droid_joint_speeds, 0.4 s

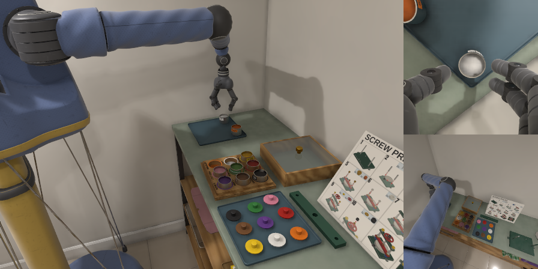R joints 89 13 -111 66 -71 8 34, 920 -47 108, -1 0 -100, -35 94 1, 57, tips 0 -41 177, 15 39 178, -15 39 178. Torso joints 874. Camera -99 -1161 749, 53 70 -47, 77 -63 -6

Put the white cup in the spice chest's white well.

[-0.02, -0.03, -0.01, -0.06, 0.01, 0.01, -0.02, 0.62, 0.000, 0.000, 0.000, 0.000, 0.000, 0.000, 0.000, 0.000, 0.000, 0.000]
